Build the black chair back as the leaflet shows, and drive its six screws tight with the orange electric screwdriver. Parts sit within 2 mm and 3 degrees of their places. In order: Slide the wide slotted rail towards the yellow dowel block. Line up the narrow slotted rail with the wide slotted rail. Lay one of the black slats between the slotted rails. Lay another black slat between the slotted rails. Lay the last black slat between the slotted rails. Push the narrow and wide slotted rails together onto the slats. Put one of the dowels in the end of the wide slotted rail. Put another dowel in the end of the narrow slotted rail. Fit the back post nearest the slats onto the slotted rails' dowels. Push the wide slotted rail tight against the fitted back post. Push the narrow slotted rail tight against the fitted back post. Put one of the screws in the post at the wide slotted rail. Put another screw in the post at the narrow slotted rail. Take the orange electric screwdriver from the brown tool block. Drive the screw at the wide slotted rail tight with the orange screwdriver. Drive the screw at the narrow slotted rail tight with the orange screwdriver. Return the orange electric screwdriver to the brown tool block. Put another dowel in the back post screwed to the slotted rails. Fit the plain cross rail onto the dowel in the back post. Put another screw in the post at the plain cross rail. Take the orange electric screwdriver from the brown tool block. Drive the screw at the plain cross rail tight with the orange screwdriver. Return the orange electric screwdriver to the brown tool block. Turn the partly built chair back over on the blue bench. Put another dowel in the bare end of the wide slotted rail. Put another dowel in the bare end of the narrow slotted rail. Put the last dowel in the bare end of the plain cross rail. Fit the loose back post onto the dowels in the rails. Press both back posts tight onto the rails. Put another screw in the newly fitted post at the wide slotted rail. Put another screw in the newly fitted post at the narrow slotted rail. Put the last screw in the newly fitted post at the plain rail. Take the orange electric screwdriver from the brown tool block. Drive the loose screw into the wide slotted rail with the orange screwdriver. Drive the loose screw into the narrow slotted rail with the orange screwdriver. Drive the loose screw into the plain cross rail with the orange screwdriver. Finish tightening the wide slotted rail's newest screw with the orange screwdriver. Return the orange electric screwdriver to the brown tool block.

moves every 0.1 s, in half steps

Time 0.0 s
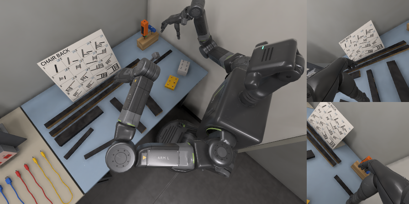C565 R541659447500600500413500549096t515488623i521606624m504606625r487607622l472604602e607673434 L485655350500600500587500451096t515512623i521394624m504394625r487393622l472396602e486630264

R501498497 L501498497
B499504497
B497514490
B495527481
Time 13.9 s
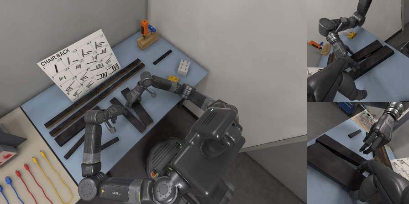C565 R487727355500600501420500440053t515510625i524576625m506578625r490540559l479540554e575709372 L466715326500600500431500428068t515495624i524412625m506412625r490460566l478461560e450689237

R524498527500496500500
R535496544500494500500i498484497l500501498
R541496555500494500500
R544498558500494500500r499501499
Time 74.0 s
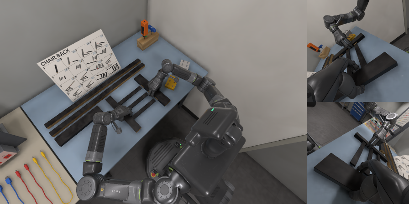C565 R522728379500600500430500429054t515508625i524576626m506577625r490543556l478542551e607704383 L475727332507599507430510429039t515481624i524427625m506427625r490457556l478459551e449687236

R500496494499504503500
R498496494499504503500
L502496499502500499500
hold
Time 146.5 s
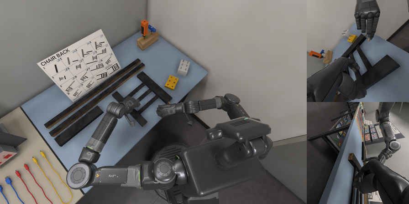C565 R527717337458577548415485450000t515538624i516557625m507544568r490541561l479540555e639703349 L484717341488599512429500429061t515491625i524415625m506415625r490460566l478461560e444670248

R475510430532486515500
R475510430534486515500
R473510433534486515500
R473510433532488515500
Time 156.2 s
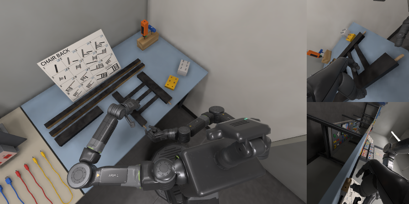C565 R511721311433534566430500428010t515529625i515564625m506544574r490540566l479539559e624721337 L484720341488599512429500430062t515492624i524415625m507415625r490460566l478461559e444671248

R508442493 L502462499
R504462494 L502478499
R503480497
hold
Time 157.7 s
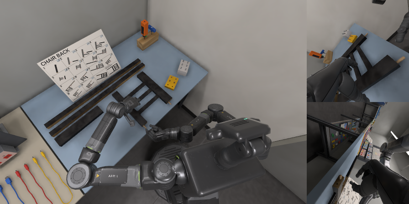C565 R512714310433534566430500429010t515529625i515564625m506544575r490540566l479539559e621717339 L484716341488599512429500429096t515512623i521395624m504394626r488398623l471403606e444670248

hold
Ri500501501
Rt500494501i500508502m499500505r500499502
Rt500480502i501521502m499505524r500497515l501498509
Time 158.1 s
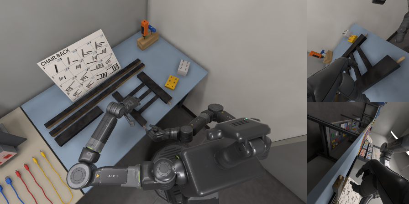C565 R512714310433534566430500429012t515529625i515567626m506544575r490540566l479539559e621717339 L484716341488599512429500429096t515513623i521395624m504394626r488393621l472397603e444670248

Rt500467500i501529500m498529544r498515544l500504531
Rt500465497i505532497m497552543r495551553l496531547
Ri505522497m497551527r497564538l493561535
Rm502532508r499552513l494559513
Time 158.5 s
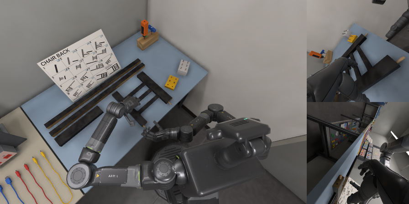C565 R512714310433534566430500429088t515492624i519603625m503589625r486581622l477566607e621717339 L484716341488599512429500429096t515513623i521395624m504394626r488393621l472397603e444670248

R502498499m501518500r501522499l496536496
Rr501510499l499514494
Rl499505497
hold
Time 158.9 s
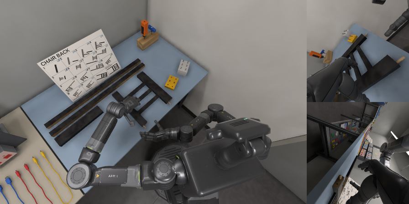C565 R512714310433534566430500429096t515488623i521604625m504606625r487607622l473601604e621717339 L484716341488599512429500429096t515513623i521395624m504394626r488393621l472397603e444670248

hold
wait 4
R505498517494508500500t500511502i500495501m500494500r500494500l500494503 L509480507501498502500
R510498535488516503500t500517502i500489501m500489500r500489500l500490505 L519462516503496503500e499492520
R514496551480522504500t500516501i500490500m500488500r500489499l500489505 L527442526504494505500
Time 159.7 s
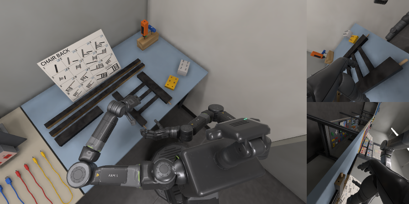C565 R512714313436536568426497433087t515497624i521598627m504601625r488601622l473596607e622718338 L486713343487598513430500429096t515513623i521395624m504394626r488393621l472397603e444669250

R515496559476526505500t500512500i500494499m500488500r500490499l500489502 L532430531505492507500
R513496566475528503500t500510500i500493499m500488500r500489500l500489501 L535426534507490506500
R515496565475528503500t500513500i500489500m500488500r500487500l500489500e515508494 L533434530507492506500
R515494565474528506500t500507500i500489500m500488500r500488500l500496500e512506493 L524448523504494505500
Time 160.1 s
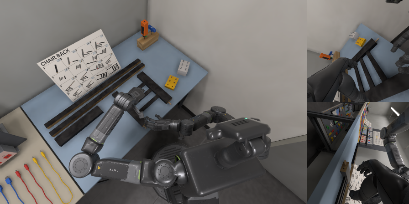C565 R516714327449547572415484450059t515512625i521587626m504586625r488587622l473581609e626721336 L492699349482597516435500424096t515513623i521395624m504394626r488393621l472397603e444668260

R515496565474530506500i500489500m500489500r500488500l500496500e510508492 L516464513501496504500
R515498565475530503500t500502500i500496500m500495500r500495500e503508492 L509480505
R515494565475528503500i500495500m500496500r500495500
R513494566476528505500t500503500i500497500r500498500
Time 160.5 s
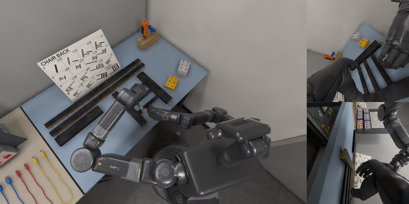C565 R519714341462559571408474473045t515517625i521578626m504576625r488577622l472577609e628722335 L494694351480597516436500423096t515513623i521395624m504394626r488393621l472397603e445667264

R513496566476528505500
R516496567476528505500t501507499i500495499m500497499
R516494567475530503500t500501500i500499500m500499500
R516496567475530503500
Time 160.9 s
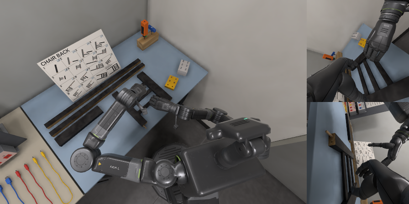C565 R523714355474571566405468498036t515522624i521573625m504573625r488575622l472577609e627723335 L494694351480597516436500423096t515513623i521395624m504394626r488393621l472397603e445667264

R516494567474528506500
R517494569474528506500m500501500
R516494567475528503500
R516496567475528503500
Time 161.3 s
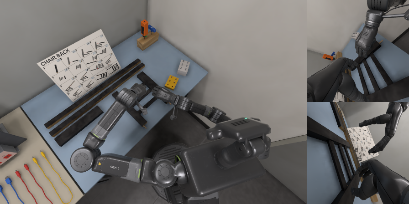C565 R526714369484582555409467523040t515519625i521574626m504574625r488575622l472577609e623722335 L494694351480597516436500423096t515513623i521395624m504394626r488393621l472397603e445667264

R516496567476528505500
R517496569476530505500e486478519
R516496567476528505500e494464533
R517496569475528503500e490464530
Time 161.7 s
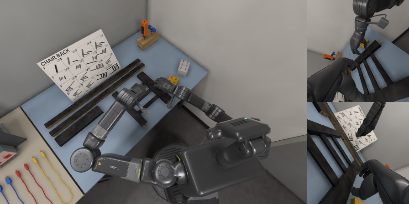C565 R529714383491590542417470548040t515519625i521574626m504575625r488575622l472577609e621717339 L493694351480597516436500423096t515513623i521395624m504394626r488393621l472397603e445667264

R517496569475528503500e482470520
R516496567476528505500
R518496568476530505500
R518496568476528505500
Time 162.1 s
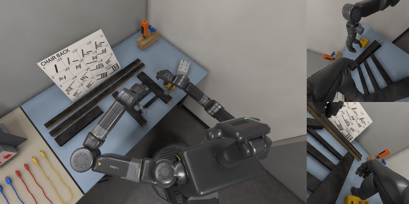C565 R533714397496596526431478569040t515519625i521574626m504575625r488575622l472577609e616711343 L493694351480597516436500423096t515513623i521395624m504394626r488393621l472397603e445667264

R518496568476528505500
R518496568475528503500
R516496562475526503500
R514496551482520503500
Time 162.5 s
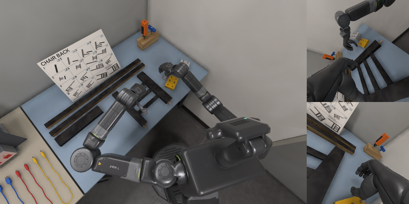C565 R536714411496600508446491584040t515519625i521574626m504575625r488575622l472577609e611702347 L494694351480597516436500423096t515513623i521395624m504394626r488393621l472397603e445667264

R509498533491514504500
R506496515496508501500
hold
hold
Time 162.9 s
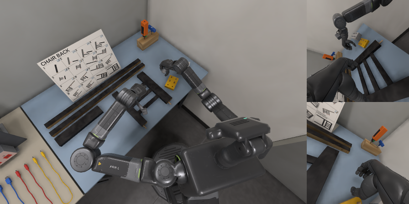C565 R537714415495600503452495588040t515519625i521574626m504575625r488575622l472577609e608699348 L494694351480597516436500423096t515513623i521395624m504394626r488393621l472397603e445667264

hold
hold
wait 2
R504498499 B500501503
B501504513
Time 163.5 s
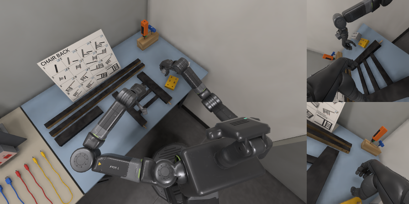C565 R537714415495600504452494588040t515519625i521574626m504575625r488575622l472577609e608699348 L493694351480597516436500423096t515513623i521395624m504394626r488393621l472397603e445667264

R502498499 B502507528
L499498498 B504511543
B504514554
B505517563
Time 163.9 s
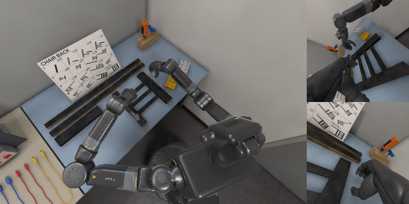C565 R514714409495600503442494581040t515519625i521574626m504575625r488575622l472577609e592699350 L478694340478597514445499416096t515513623i521395624m504394626r488393621l472397603e440667248

B505519570
B505520574
B505519573
B505518570
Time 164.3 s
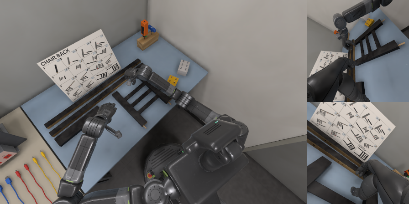C565 R473714390495600502426495567040t515519625i521574626m504575625r488575622l472577609e563699350 L453694316476597509464500407096t515513623i521395624m504394626r488393621l472397603e435667217

B505517564
B504515554
B503511543
B502507528
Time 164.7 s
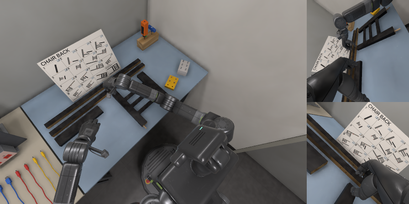C565 R445714370495600501416495554040t515519625i521574626m504575625r488575622l472577609e541699345 L437694293475597505480500402096t515513623i521395624m504394626r488393621l472397603e437667193

B501503513
R505498502
hold
hold
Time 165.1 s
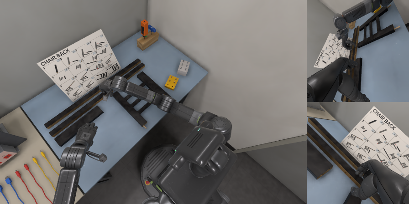C565 R443714367494600501415495552040t515519625i521574626m504575625r488575622l472577609e538699344 L436694290474597504483500402096t515513623i521395624m504394626r488393621l472397603e437667190

hold
R502498499
hold
hold
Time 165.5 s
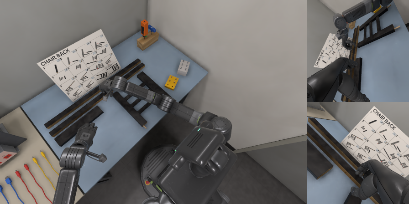C565 R442715367494600501415495552040t515519625i521574626m504575625r488575622l472577609e538699344 L436694290475597504483500402096t515513623i521395624m504394626r488393621l472397603e437667190

R492496507499508498500e490480502
R480496514499516496500e477458503
R466496522498522494500e464436495
R463498526498526494500e455426485
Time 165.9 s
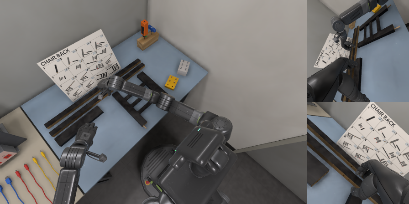C565 R438715370497600500420498560040t515519625i521574626m504575625r488575622l472577609e534692344 L436694290475597504483500402096t515513623i521395624m504394626r488393621l472397603e437667190

R472496522500522494500e461434483
R484494515501514497500e474456484
R494496507500508500500e487478490
hold
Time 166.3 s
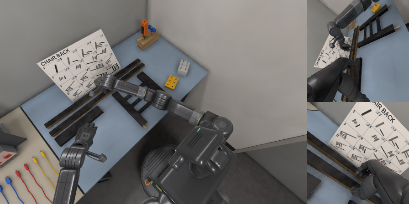C565 R434714374500600500428500569040t515519625i521574626m504575625r488575622l472577609e528682342 L436694290475597504483500402096t515513623i521395624m504394626r488393621l472397603e437667190

hold
hold
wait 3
R506496498
hold
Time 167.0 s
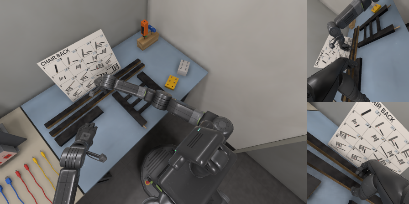C565 R434714374500600500428500569040t515519625i521574626m504575625r488575622l472577609e528682342 L436694290475597504483500402096t515513623i521395624m504394626r488393621l472397603e437667190

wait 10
R503498501
hold
hold
hold
hold
R506514498
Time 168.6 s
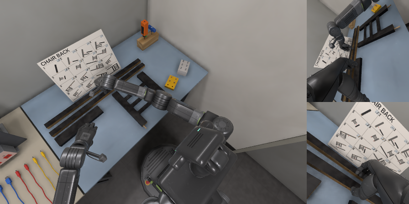C565 R434714373500600500428500569040t515519625i521574626m504575625r488575622l472577609e528682342 L436694290475597504483500402096t515513623i521395624m504394626r488393621l472397603e437667190

R507532497e507510508
R507540497e511510511
R506536500e508506510
R504532499e504506505
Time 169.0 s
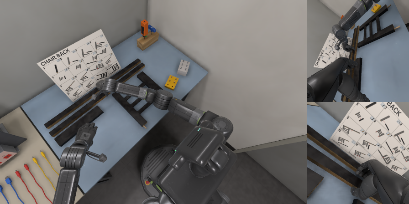C565 R434723373500600500428500569040t515519625i521574626m504575625r488575622l472577609e530684344 L436694290475597504483500402096t515513623i521395624m504394626r488393621l472397603e437667190

R504526500e503504501
R504520500e502502499
R504518499
R504512500
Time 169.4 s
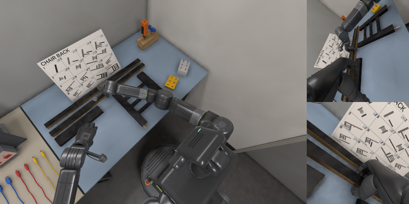C565 R435727373500600500428500569039t515519625i521574626m504573625r488575622l472577609e531685344 L436694290475597504483500402096t515513623i521395624m504394626r488393621l472397603e437667190

R503506501
hold
Rt500503500i500496500m500498501r500497500l500497500
Rt500505500i500494500m500496501r500495500l500495500 L504496500
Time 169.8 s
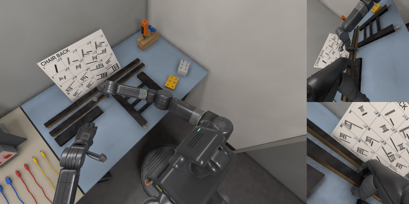C565 R435728373500600500428500569039t515520625i521573626m504574625r488574622l472577609e531686344 L436694290475597504483500402096t515513623i521395624m504394626r488393621l472397603e437667190

Rt500505500i500494500m500495500r500495500
Rt500505500i500499500m500494500r500495500l500495500
Rt500505500m500494500r500495500l500495500
Rt500501500i500498500m500499500r500494500l500494500
